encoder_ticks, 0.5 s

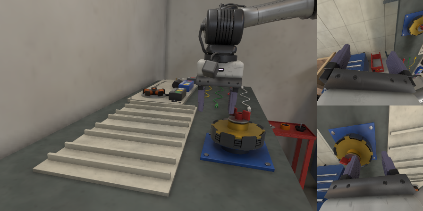R joints 64 61 -73 92 77 -85 4, 530 -410 111, 0 0 -100, 44 -90 0, 56. L joints 98 10 -82 98 100 -98 89, 447 -50 342, 0 0 -100, 0 -100 0, 94. Torso joints 306. Base. Camera 1004 -195 249, -75 -61 -27, -64 77 2
2779,2737,1217,3092,2929,1086,2094,56,3167,2164,1117,3162,3181,930,3061,94,306,0,0,2048

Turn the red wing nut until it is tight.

2756,2793,1214,3196,2926,1100,1990,56,3167,2165,1117,3164,3181,929,3062,94,306,0,0,2048
